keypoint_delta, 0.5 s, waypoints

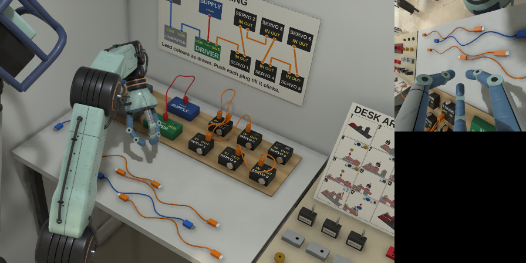R -85 1039 1204, 26 78 -57, -37 63 68, 25, tips 0 -20 146, 17 10 146, -18 10 147. Base. Camera 1152, 3 64 77, 100 -5 0

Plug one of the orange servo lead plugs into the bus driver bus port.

R462560455572459515558478497t500500500i501500500m500500500 B500500500
